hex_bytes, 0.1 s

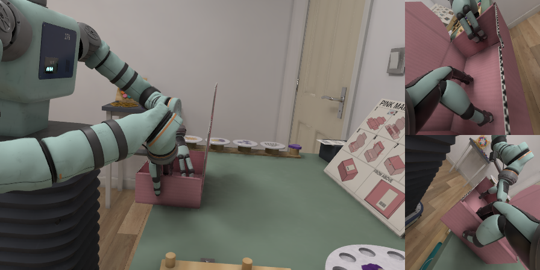R -79 280 657, 1 100 6, 5 -6 100, 15, tips 14 30 103, 17 58 104, 4 58 103. L -45 303 809, 1 100 -1, -55 2 83, 76, tips 15 2 103, 18 -86 105, 4 -88 105. Base. Camera 1117, 2 21 98, 100 -8 0

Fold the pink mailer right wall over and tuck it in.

80080080078F814803FFE7F47F680A8008008007FF7F37FC8008008008008008000528008008008008008007F4816808800800800
